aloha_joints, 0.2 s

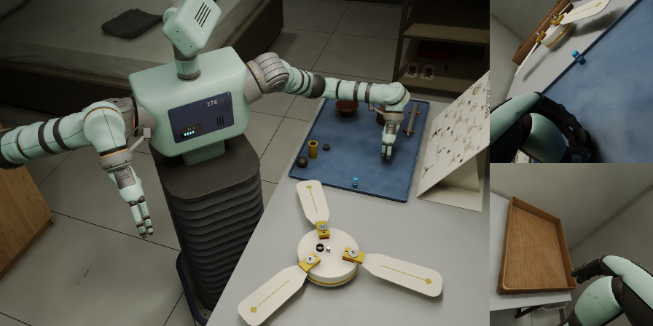R joints 103 83 -61 113 121 -105 88, 471 -239 1231, 0 0 -100, 100 0 0, 81, tips 13 -10 103, 18 89 104, 3 90 105. L joints -25 42 47 88 121 -105 -45, 187 593 830, 0 0 -100, -81 59 0, 20, tips 12 -20 104, 18 -53 106, 3 -53 105. Torso joints 266. Base. Camera 1167 -215 1938, -71 21 -67, 37 92 -10
[-0.445, 0.732, 0.824, 1.531, 2.104, -1.827, -0.777, 0.25, 0.012, -0.020, 0.104, 0.018, -0.053, 0.106, 0.003, -0.053, 0.105, 1.799, 1.448, -1.062, 1.974, 2.107, -1.824, 1.545, 1.00, 0.013, -0.010, 0.103, 0.018, 0.089, 0.104, 0.003, 0.090, 0.105, 0.266, 0.000, 0.000, 0.000]

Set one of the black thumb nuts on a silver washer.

[-0.468, 0.750, 0.833, 1.559, 2.131, -1.829, -0.750, 0.07, 0.014, -0.035, 0.100, 0.018, -0.042, 0.102, 0.003, -0.049, 0.104, 1.800, 1.449, -1.062, 1.974, 2.107, -1.824, 1.545, 1.00, 0.013, -0.010, 0.103, 0.018, 0.089, 0.104, 0.003, 0.090, 0.105, 0.266, 0.000, 0.000, 0.000]
